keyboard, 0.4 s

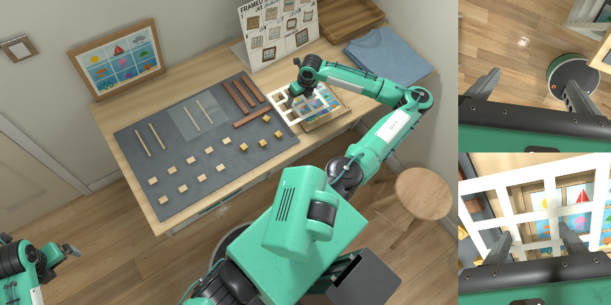R 330 1117 775, 0 100 0, 87 0 50, 77. L -437 921 74, 0 100 0, 74 0 67, 110. Base. Camera 1188, 3 91 42, 100 -3 0

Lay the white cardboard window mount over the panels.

R> d82 f15 w23 x3
